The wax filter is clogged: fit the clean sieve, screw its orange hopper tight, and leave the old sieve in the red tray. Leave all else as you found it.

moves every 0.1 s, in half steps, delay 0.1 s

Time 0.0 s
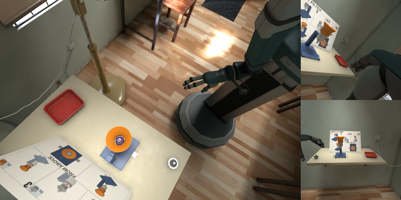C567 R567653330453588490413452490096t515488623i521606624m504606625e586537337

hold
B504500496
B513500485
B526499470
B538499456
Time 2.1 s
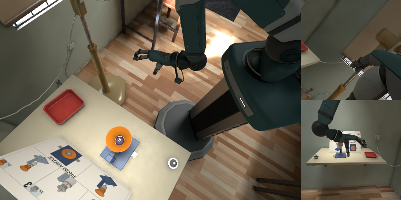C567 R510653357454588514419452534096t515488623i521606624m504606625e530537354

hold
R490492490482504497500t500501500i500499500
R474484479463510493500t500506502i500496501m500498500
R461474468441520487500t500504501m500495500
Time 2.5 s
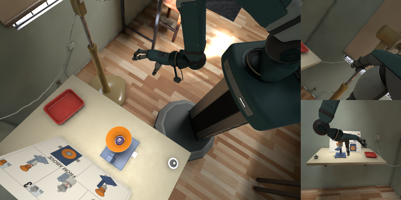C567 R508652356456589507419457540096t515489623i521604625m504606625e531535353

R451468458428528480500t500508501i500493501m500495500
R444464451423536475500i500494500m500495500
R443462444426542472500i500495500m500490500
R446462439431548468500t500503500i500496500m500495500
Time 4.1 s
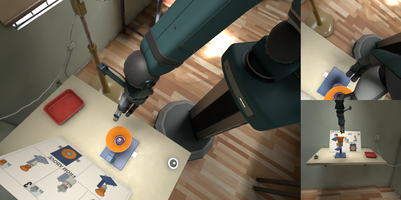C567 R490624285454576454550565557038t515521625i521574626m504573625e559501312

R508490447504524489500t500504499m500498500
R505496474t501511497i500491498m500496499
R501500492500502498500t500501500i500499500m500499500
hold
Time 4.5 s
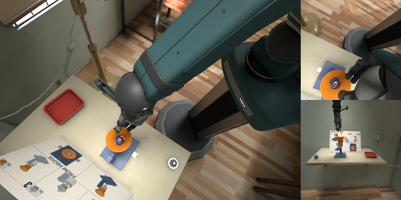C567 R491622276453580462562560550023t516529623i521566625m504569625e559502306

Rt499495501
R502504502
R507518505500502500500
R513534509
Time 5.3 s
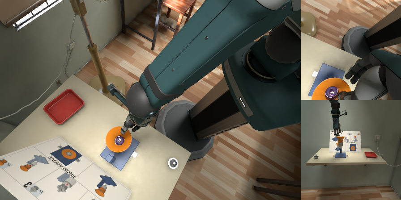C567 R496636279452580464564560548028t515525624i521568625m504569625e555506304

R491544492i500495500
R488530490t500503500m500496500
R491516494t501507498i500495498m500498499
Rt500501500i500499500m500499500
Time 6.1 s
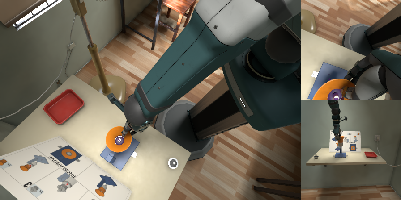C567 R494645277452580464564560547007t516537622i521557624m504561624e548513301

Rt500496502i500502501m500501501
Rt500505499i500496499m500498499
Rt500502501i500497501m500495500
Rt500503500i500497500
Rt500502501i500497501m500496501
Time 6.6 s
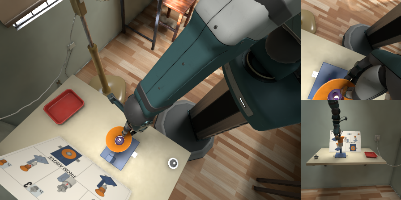C567 R494645277452580464564560547008t516536623i521558625m504560625e548513301

Rt500503500i500495500m500495500
Rt499503500i500495500m500495500
Rt499504500i500500499m500500499
Rt501508497i499493497m500497498
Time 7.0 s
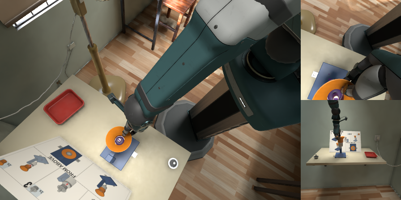C567 R494645277452580464564560547002t515538624i521554626m504556626e548513301

Rt502517493i499487495m500493497
Rt503524489i499482492m501490495
hold
R495498503500488500500i496483492m501491495
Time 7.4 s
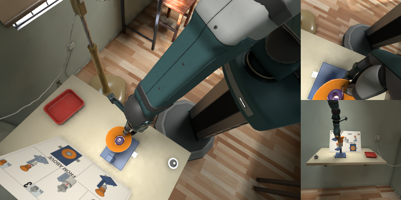C567 R494645277452580464564560547000t517540624i526552625m504555625e548513301

R490498508500470500500t501524489m500492496
R486498512500454500500
R481498515500442500500
R471498515500424502500
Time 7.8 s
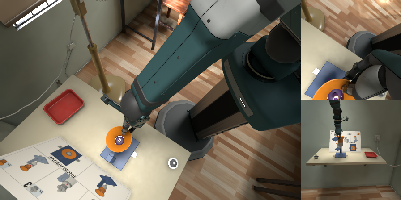C567 R492645278463580454551560562000t516540624i523553625m504555625e547513302

R461498513500402502500
R456498506500388500500
R454498497500382500500
R456498487500382502500
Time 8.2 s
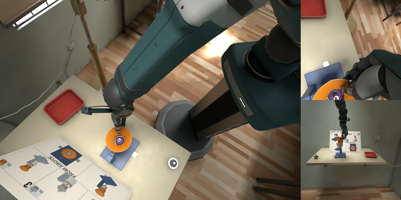C567 R485645280504580440496560580000t516540624i523553625m504555625e542516306

R459498478500382502500
R465498469500382500500
R473498462500382500500
R482498458500382502500
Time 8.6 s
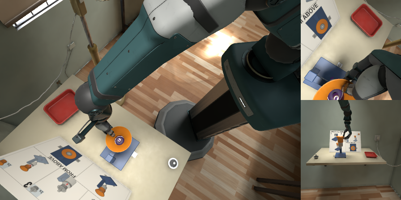C567 R479644275549580465436561547000t516540624i523553625m504555625e536524305

R492498456500382502500
R502498456500382502500
R513498456500382500500t504523489i496482491
R522498459500382500500
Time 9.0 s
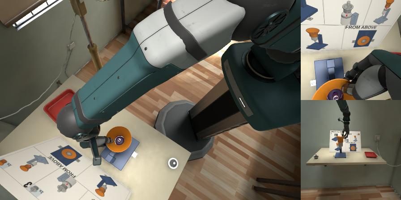C567 R478644268558580515423560480000t516540624i523553625m504555625e534531298

R529498465500382500500
R536498472500382500500
R542498482500382500500
R546498492500382500500
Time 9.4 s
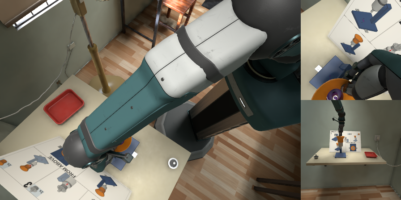C567 R483644262525580554466560428000t517540624i525553625m504554625e537532291

R547498501500382500500
R544498513500382498500
R543498522500382498500
R537498531500382500500i495481491
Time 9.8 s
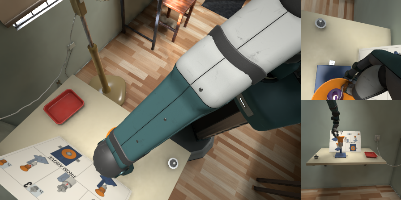C567 R491644263474580554534560428000t517540623i525553625m504554625e544524289

R529498538500382500500
R518498544500382498500
R509498547502382498500i499482492
R500498543500394500500
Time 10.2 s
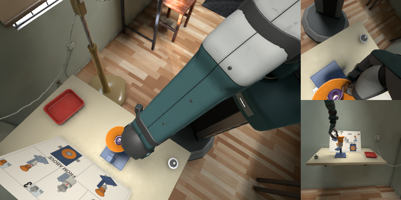C567 R496644269441580514577560481000t516540623i519554625m504555625e549516292

R493498535500416500500
R494498523500444500500i496481490
R497498507500474500500
hold
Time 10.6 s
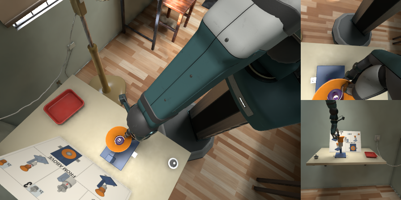C567 R495644274442580482576560524000t516540623i522553625m504555625e549513298

Ri499482492
hold
Rt502512496i499491497m500496499
Rt499500500i496500499m499500500
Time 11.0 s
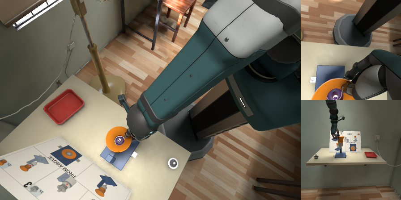C567 R495644274443580482576560525000t517540623i524553626m504555625e549513298

Rt499498500i496502500m500502500
Rt500496499i499503499m500504499
R498500502t500496500i499504500m501504500
Rm500503500
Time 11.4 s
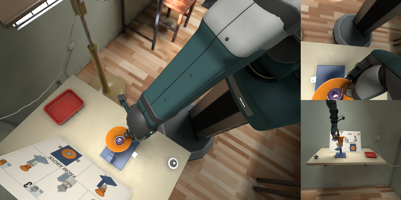C567 R495644274443580482576560524005t516537623i520557625m504558625e549513298

Ri499502500
R502500500t500498500i500502500m500501500
R503500494500516500500t499498500i501501500
R505500485500540500500i502501500
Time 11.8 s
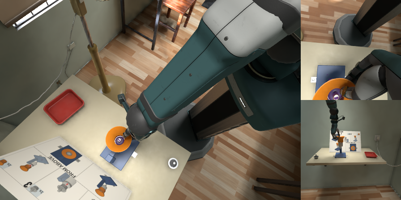C567 R495644274442580482576560523011t516534624i519560625m504560625e549513298

R503500472500568500500
R499500461500594500500t500499501
R494502458500608500500
R485500459500612500500
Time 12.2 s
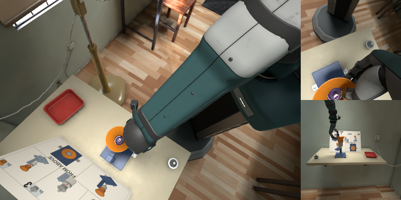C567 R495644269442580516577560479013t515533624i521561625m504561625e549515294

R477500463500614500500
R469500470500614500500
R462500476500614500500
R458500484500612500500
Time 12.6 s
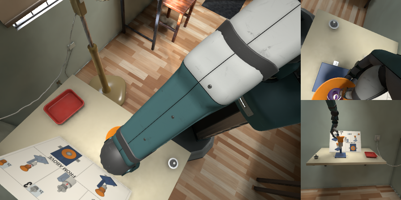C567 R491644263474580554535560428013t515533625i521561625m504561625e545522289

R456500494500612502500
R456500504500612502500
R457500512500614502500
R459500521500614502500
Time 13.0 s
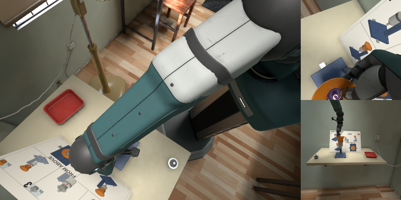C567 R484644262523580556470560426013t515533625i521561625m504561625e539530290

R466500530500612500500
R473500536500612502500
R482500539500612502500
R490500543500612500500
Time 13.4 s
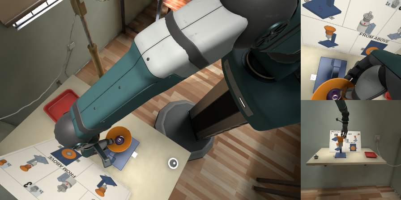C567 R478644268557580520425560474013t515533625i521561625m504561625e534532296

R500500545500612500500
R508500544500612500500
R517498540500612500500
R526498535500614500500
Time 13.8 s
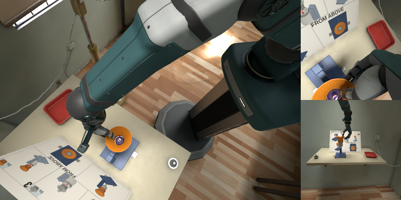C567 R478644275553580471430560539013t515533625i521561625m504561625e535527303

R533500531500612500500
R536500523500612500500
R540500514500612500500
R544500504500612500500
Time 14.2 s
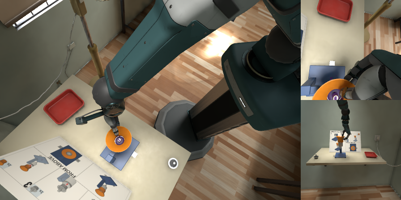C567 R484644280513580441482560578013t515533625i521561625m504561625e540518307

R545500496500614498500
R543500488500614498500
R536500482500600498500t500503499i500499500m500499500
R526500482500580500500t501509497i500495498m500497499
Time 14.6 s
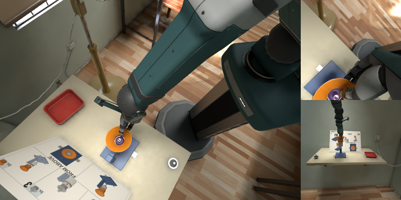C567 R492644279465580451546560565013t515533625i521561625m504561625e546513304

R514500488500552500500t500506500i500495500m500495500
R505500495500522498500t500502500
Rt499500501i500498501m500496500
R500500500500500500500t499503500i500495500m500495500
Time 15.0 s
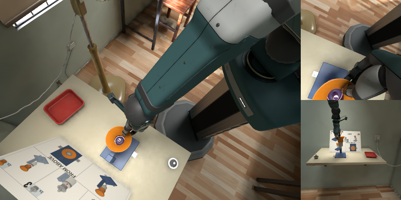C567 R494644277452580464564560548003t516538624i521556625m504556625e548512301

Ri500495500m500501500
Rt500499500i500499500m500499500
Rt501507497i500495497m500497498
Rt502513494i499490495m500494497
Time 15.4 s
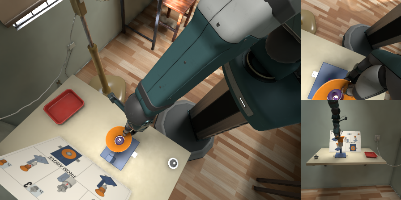C567 R494644277452580464564560548002t515538624i521555626m504556626e548512301

R498500500t501513495i499491496
Rt501511496
R495500505500486500500
R488500512500460500500t502512496i500491496
R477498516500430500500t502513496i500490496m501495498
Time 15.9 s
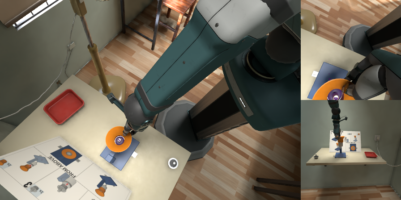C567 R493644277453580462562560550000t515540623i521554625m504555625e548512301

R466498518500406500500t502513495
R457500514500394500500t502514495i499489496m501494498
R454500506500388500500m500493497
R456500498500386502500t502515494i498488495
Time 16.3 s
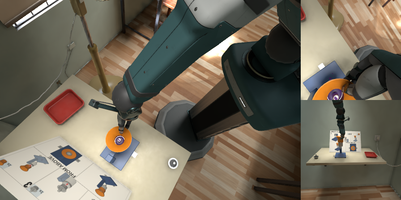C567 R488644280486580442520560578000t515541623i522554625m505555625e544515305

R456500487500386502500t503516493
R461500478500388500500
R467500471500388500500
R472500464500388502500
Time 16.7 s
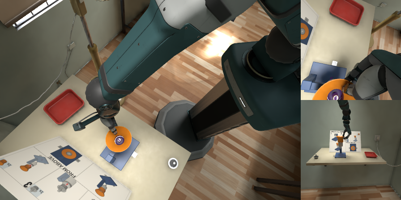C567 R481644278534580450455560566000t515541623i520554625m504554625e538521306

R481498460500388502500
R490498457500386500500
R498500455500386500500
R509498455500388502500
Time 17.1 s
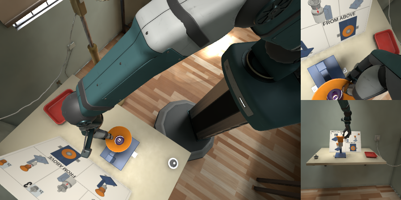C567 R477644272560580493421561510000t515540623i520554625m504554625e534529301

R518498459500388502500
R527500464500388500500
R534500470500388500500
R539498477500388500500
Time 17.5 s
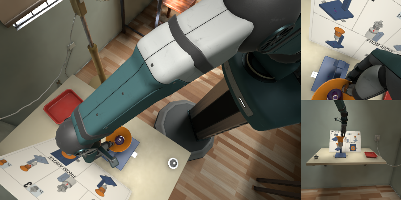C567 R480644264545580540440560447000t515540623i520554625m504554625e535532294

R543498488500388500500
R545500496500388498500
R546500507500386498500
R542498516500386500500
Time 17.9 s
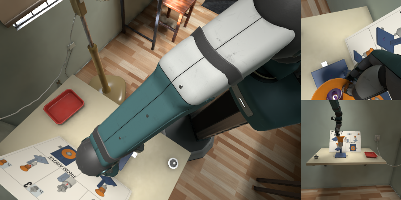C567 R487644262500580560499560420000t515541623i520554625m504554625e541527289

R538500524500388500500
R532500533500388498500
R527498540500388498500
R516500544500388500500
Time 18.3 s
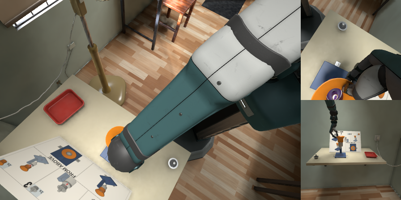C567 R494644265455580540559560447000t515541623i520554625m504554625e547519290

R508500546500388500500
R500498543500400498500
R494498533500420498500
R494500521500448500500
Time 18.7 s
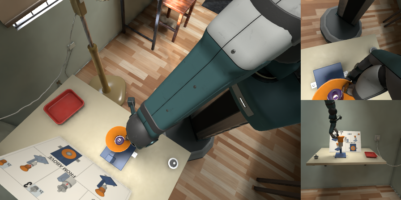C567 R496644272440580496580560506000t515541623i520554625m504554625e550513296

R497500507500478500500
hold
hold
Rt502512496i500491496m501495497
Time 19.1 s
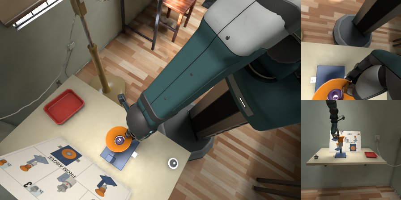C567 R495644274443580482576560525000t515541623i520554625m504554625e549512298

Rt501504499i500497499m500498499
Rt500499500i500501500m500501500
Rt500497500i500503500m500503500
Rt500496500i499505500m500505500
hold
Ri500503500m500504500
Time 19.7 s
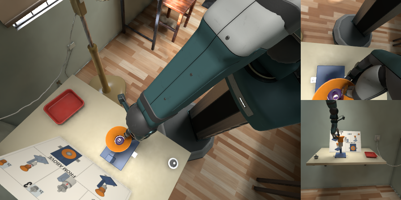C567 R495644274443580482576560524006t514537624i520558625m504558625e549512298

Rt500498500i501502500
R500500500500504500500t501498500
R502500490500526500500t501498500i501501500
R504500478500554500500t500498501
R502500466500584500500
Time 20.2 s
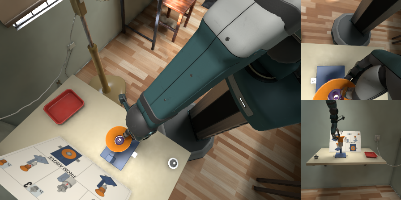C567 R495644274442580487578560518012t515534624i520561625m504561625e550513297

R498500459500604500500
R488500457500612500500
R481500462500612500500
R474500467500612500500
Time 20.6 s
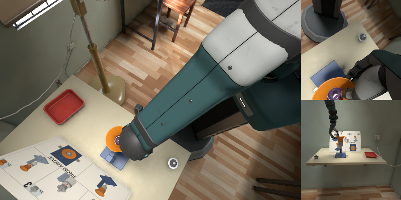C567 R495644267447580528571560463013t515533625i521561625m504561625e548517291

R466500473500612500500
R461500480500614502500
R457500490500614502500
R455500500500612502500
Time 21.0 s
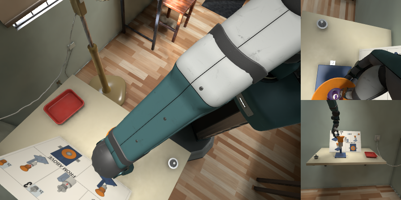C567 R489643262486580559519560423013t515533625i521561625m504561625e543525289

R456500508500612502500
R458500516500614500500
R463500523500614500500
R469500533500612502500
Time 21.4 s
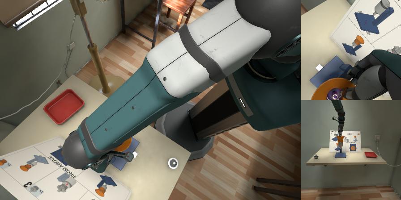C567 R482643263535579550455561435013t515533625i521561625m504561625e537532292

R476500538500612502500
R486500542500612502500
R494500544500612500500
R504500544500612500500
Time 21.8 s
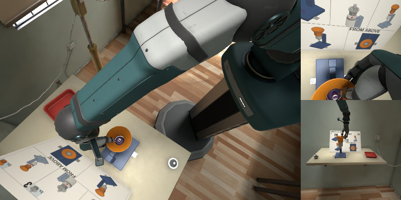C567 R478644269560580507421560490013t515533625i521561625m504561625e534531299

R512498543500612500500
R521498539500614500500
R528500534500614500500
R536500527500612500500
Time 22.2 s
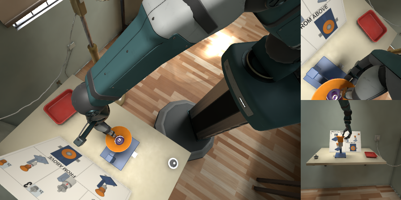C567 R479643277545580460440560553013t515533625i521561625m504561625e537523305

R541500520500612500500
R543500508500612500500
R545500500500614498500
R542500492500614498500
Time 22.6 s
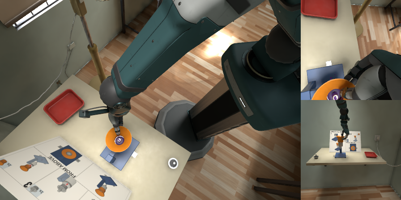C567 R486643280500580440499560580013t515533625i521561625m504561625e543515306

R538500485500608500500t500504500i500496500m500496500
R532502482500590500500t501506498i500498499m500499499
R521500484500566498500t500505500i500496500m500496500
R510500492500536498500t500504500i500496500m500496500
